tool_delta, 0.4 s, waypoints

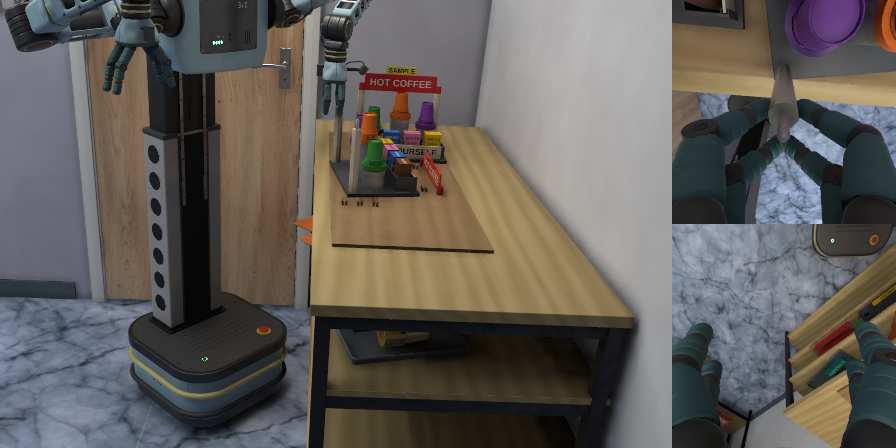R -397 311 1461, 0 100 0, 68 0 74, 112, tips 19 -66 131, 19 66 131, -19 66 131, -19 -66 131. L 15 446 1891, -1 100 0, 9 0 -100, 16, tips 19 16 130, 19 -17 130, -19 -5 131, -19 5 131. Base. Camera 619, 2 39 92, 100 -6 0

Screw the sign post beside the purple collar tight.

R500500500500500500500t500500500i500500500m500500500r500500500 L501495499500500530485t500478489i500532482m500531478r500469478 B500500500
